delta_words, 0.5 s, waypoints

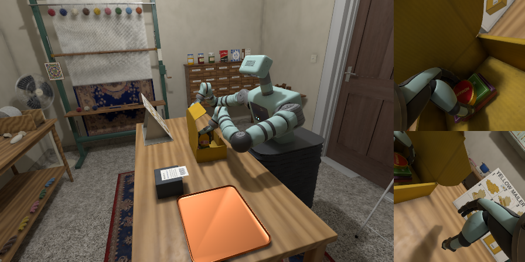R -37 441 1309, 0 100 -1, -89 -1 -46, 67, tips 12 0 104, 18 79 105, 4 80 105. L 12 522 1047, -2 100 -1, 98 2 21, 51, tips 13 -6 104, 18 -70 105, 3 -69 105. Base. Camera 576, -2 39 92, 100 6 0

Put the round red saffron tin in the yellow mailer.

R right 1 tipaway 0 open 1t500500500i500500500m500500500 L right 0 tipaway 0 open 9t500506500i500495500m500494500 B500501500
